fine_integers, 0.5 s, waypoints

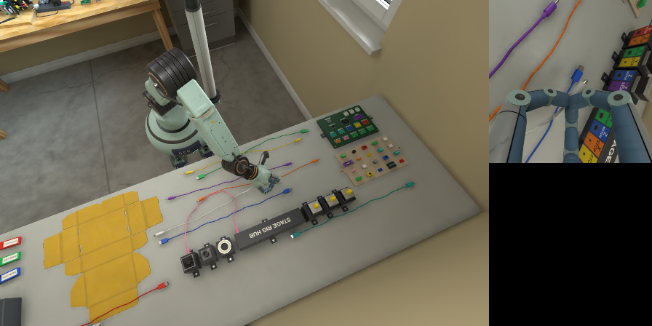R 438 302 77, 21 54 -81, 96 6 29, 0, tips 0 -9 133, 5 3 130, -7 6 133. Base. Camera 742 89 1019, -42 13 -90, 38 92 -4
43755,30225,7742,-18300,-21295,-8491,36,0,-907,13272,523,285,13022,-742,596,13342,0,0,0

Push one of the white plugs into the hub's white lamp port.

46833,22164,7831,-25330,-15597,-9530,8,0,235,12421,-671,-409,12023,852,-507,11838,2,0,0
